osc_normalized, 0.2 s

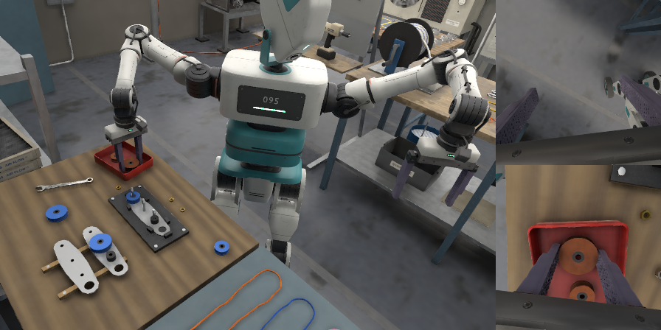R 172 -459 21, 0 0 -100, 77 -64 0, 57. L 399 429 242, 0 0 -100, 0 -100 0, 128. Base. Camera 1155 -7 845, -79 -3 -61, -11 99 9

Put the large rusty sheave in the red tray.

[0.005, 0.002, -0.023, 0.000, 0.000, 0.000, -0.09, 0.000, 0.000, 0.000, 0.000, 0.000, 0.000, -1.00, 0.000, 0.000, 0.000]
